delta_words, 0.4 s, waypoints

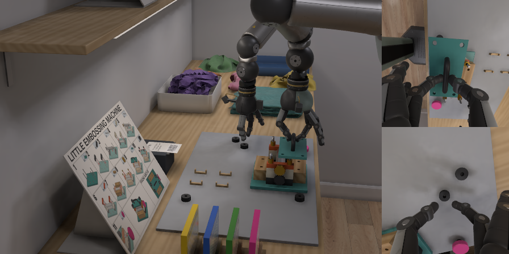R 191 703 1791, 1 100 0, 46 0 89, 26, tips 0 -23 145, 23 102 129, 0 21 147, -23 102 129. L 299 588 1479, 0 100 0, -98 0 19, 6, tips 0 14 144, 23 -78 145, 0 -10 146, -23 -79 145. Base. Camera 765, 0 35 94, 100 1 0

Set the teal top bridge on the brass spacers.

R down 10 tipaway 0 open 1t500500500i500500500m500499500r500500500 L right 3 up 1 away 8 tipaway 0 close 6t500482491i500500500m500527485r500500500 B500500500
